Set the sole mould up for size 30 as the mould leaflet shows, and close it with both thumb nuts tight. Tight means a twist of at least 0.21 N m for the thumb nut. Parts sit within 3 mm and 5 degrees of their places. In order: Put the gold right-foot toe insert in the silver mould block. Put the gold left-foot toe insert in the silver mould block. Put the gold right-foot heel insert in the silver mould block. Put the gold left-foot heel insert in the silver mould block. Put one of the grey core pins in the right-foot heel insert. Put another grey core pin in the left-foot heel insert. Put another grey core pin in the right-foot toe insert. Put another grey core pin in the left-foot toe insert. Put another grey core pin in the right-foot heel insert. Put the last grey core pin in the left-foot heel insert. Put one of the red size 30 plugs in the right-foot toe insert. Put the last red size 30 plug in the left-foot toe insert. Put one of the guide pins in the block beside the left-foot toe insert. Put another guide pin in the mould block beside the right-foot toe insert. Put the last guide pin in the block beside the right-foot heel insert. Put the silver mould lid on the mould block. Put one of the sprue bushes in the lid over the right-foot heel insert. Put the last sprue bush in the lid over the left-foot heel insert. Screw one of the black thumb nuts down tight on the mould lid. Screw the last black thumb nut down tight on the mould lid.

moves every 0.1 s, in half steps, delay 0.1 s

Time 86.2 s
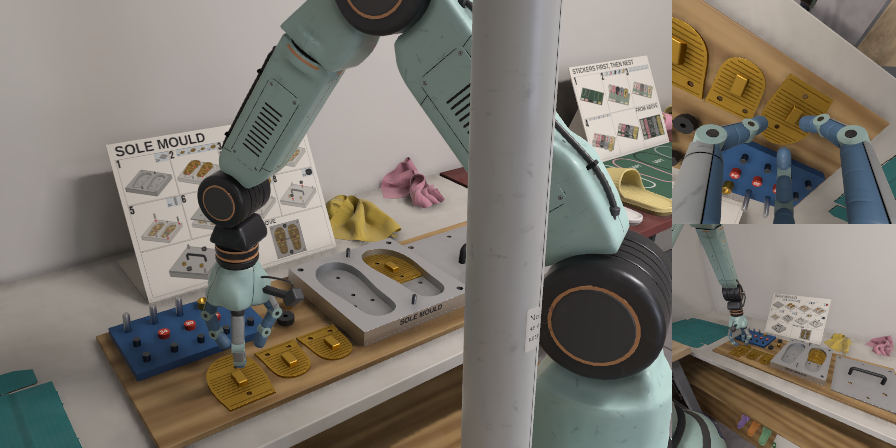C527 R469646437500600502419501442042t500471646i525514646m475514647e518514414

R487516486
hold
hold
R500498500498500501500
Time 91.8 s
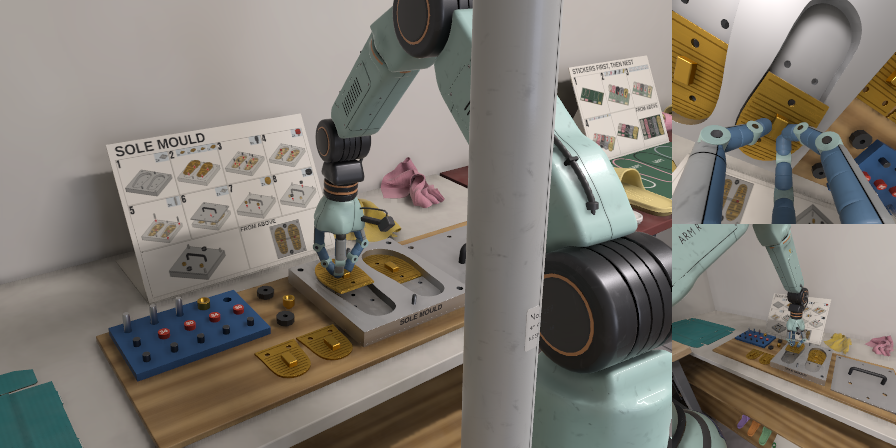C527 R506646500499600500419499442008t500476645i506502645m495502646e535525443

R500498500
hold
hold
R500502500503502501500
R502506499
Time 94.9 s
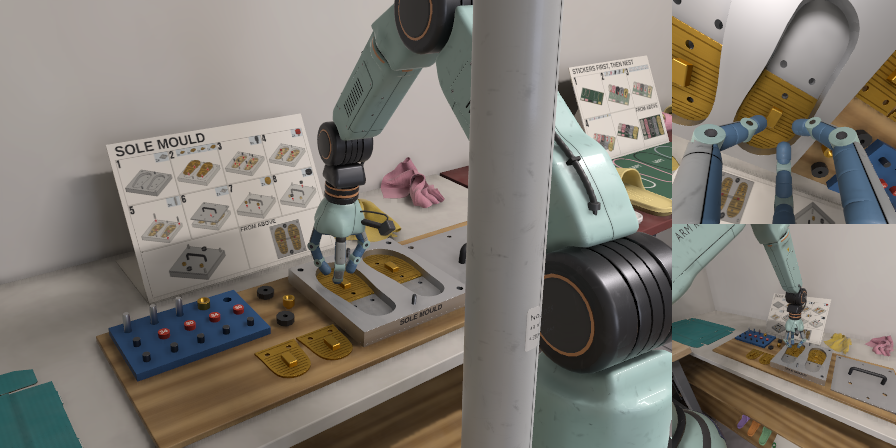C527 R505646498497600503418499443035t500468646i520511646m481511646e536523442

R469492422497498499500
R465496415
R463498414
R465498413
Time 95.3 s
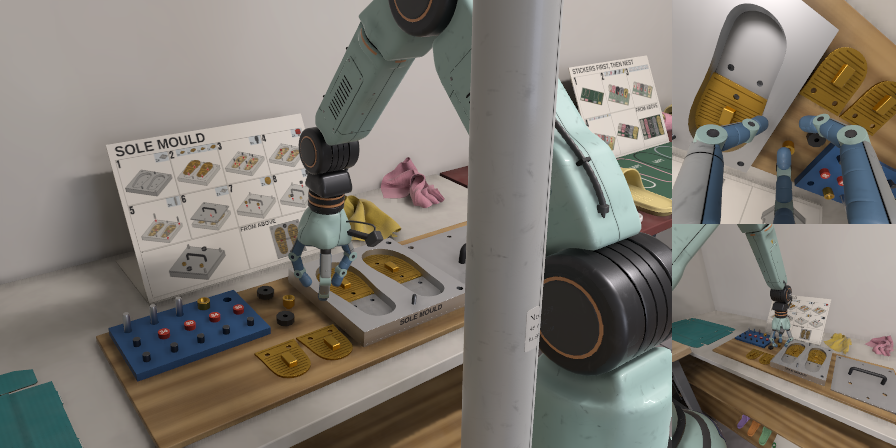C527 R498644481498600502418500442041t500471646i525514646m475514646e533517434

R464500411
R465502413497500499500
R465504413
R467508418
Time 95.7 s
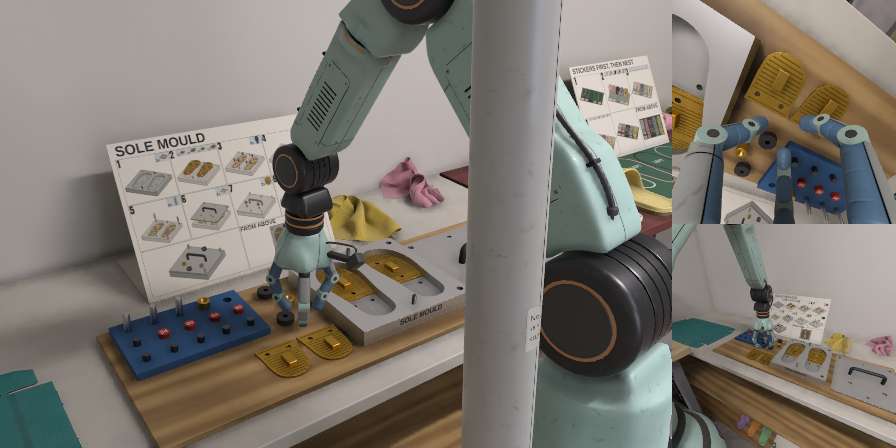C527 R491644462499600502418500442041t500471646i525514646m475514646e529513425

R471514423
R479518446
R487520471497498499500
R495512489
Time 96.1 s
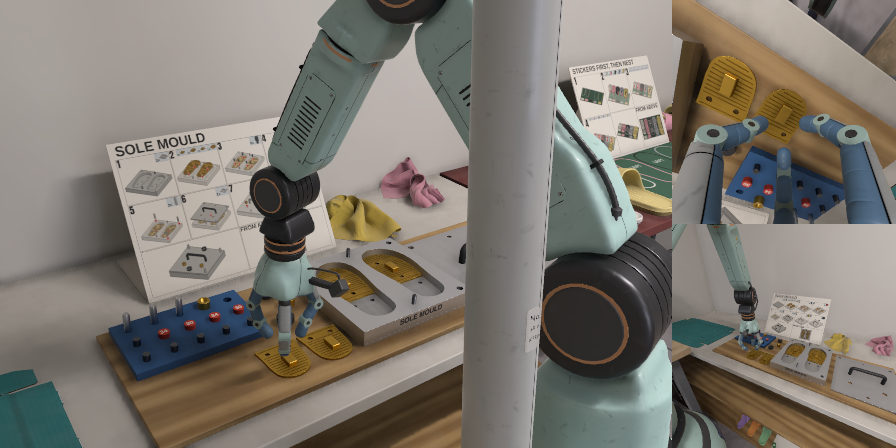C527 R485647448499600501418500442041t500471646i525514646m475514646e525512420

R498504496
hold
hold
R498514501
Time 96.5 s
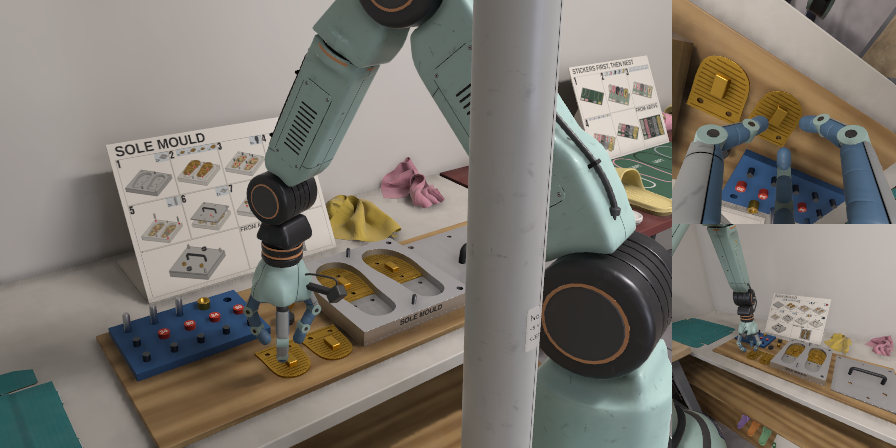C527 R485648447499600501419500442041t500471646i525514646m475514646e523513420

R498528501500502500500
R500530500
R500522500t500504500i496498500m504498500
R500514500
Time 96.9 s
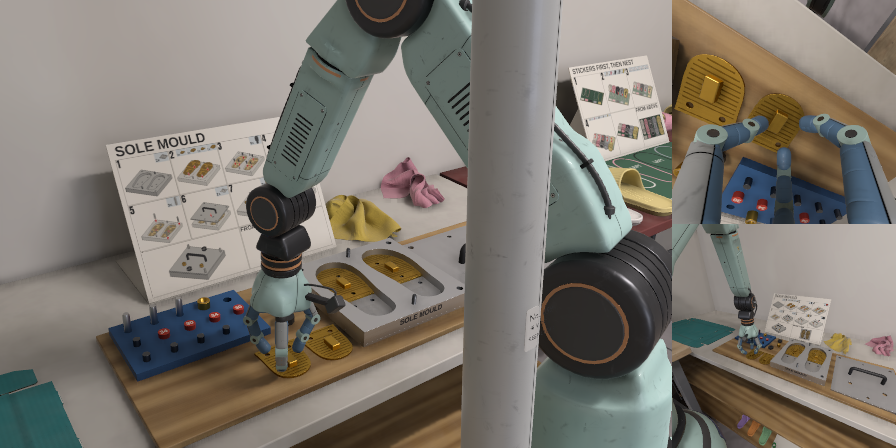C527 R485653447499600501418500442041t500471646i525514646m475514646e521516422

R500508500t500504500i496498500m504498500
Rt500499500i496498500m504498500
Ri496498500m504498500
Ri496498500m504498500
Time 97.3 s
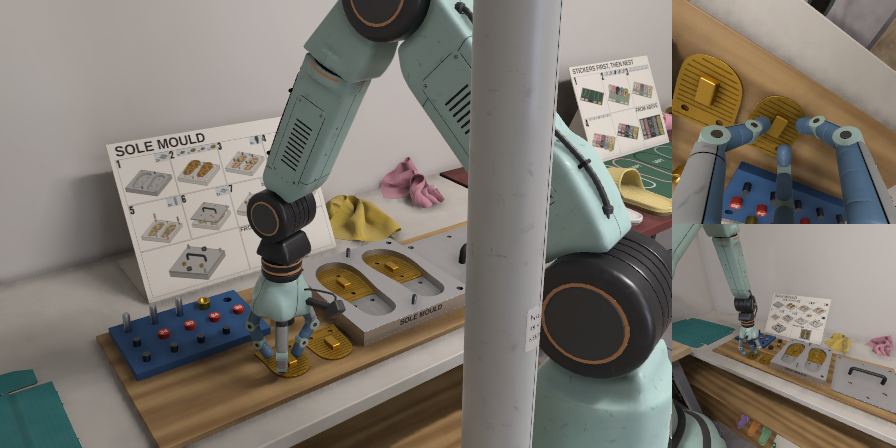C527 R485655447499600501418500442032t500473647i520512646m480512646e520517422

Ri496498500m504498500
Ri496498500m504498500
Ri496497500m504497500
Ri496497500m504497500
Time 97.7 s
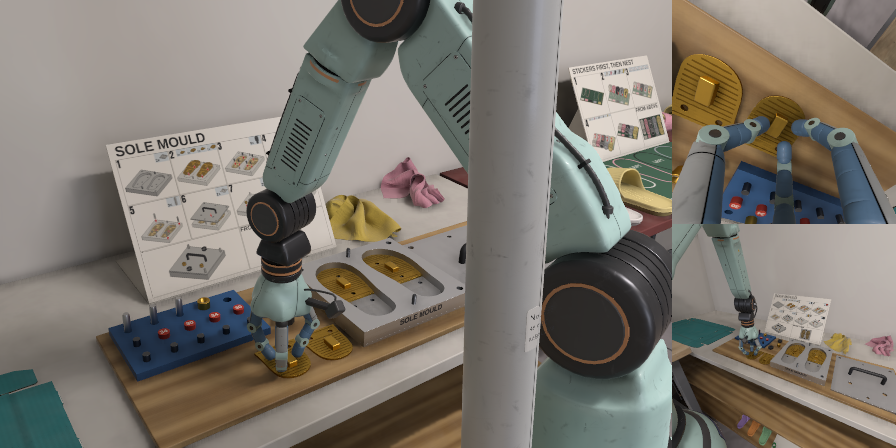C527 R485655447499600501418500442026t500473646i516509647m485509646e520517422

Ri496497500m504497500
R500502500i495498500m504498500
R500504500i495498500m504498500
R500504500i495498500m504498500
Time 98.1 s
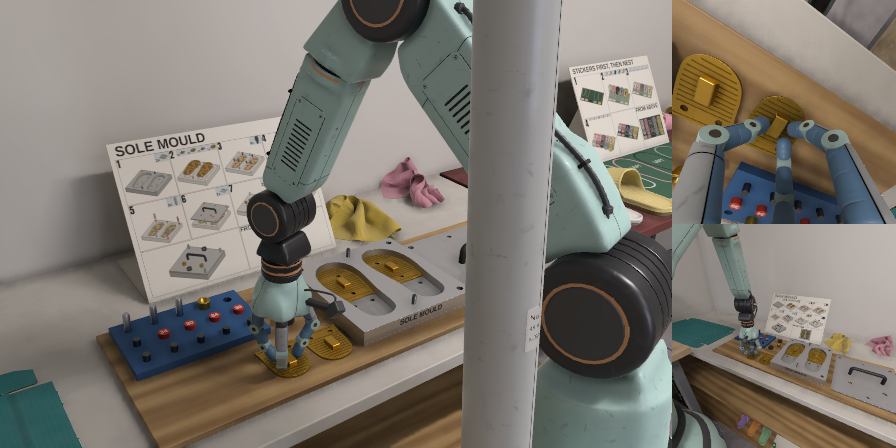C527 R485655447499600501418500442019t500473646i511506647m489506647e520517422

R500504500i495497500m504497500
Ri496497500m504497500
Ri496498500m504497500
Rt500504499i495497497m505497497
Rt500513495i485492489m515492489
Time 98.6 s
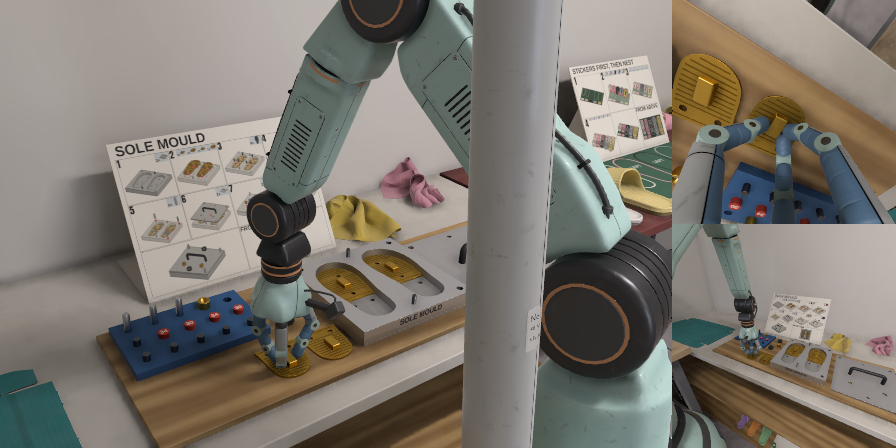C527 R484655447499600501418499442012t500472646i506503647m493504647e520517423

Rt500520492i477487481m523487481
Rt500521491i476487480m525487480
Ri476487480
hold
R500500500
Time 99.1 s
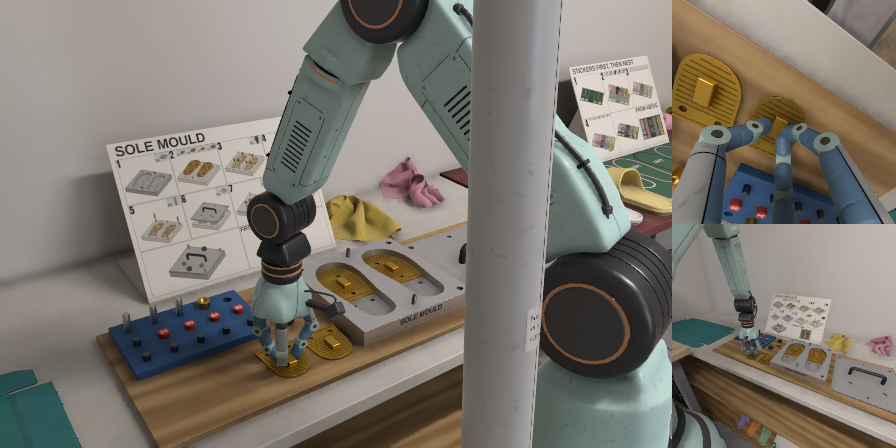C527 R485656447499600501418500442008t500476646i505502645m494502645e520517423

R500494500
R500486500
R503470503
R508456509
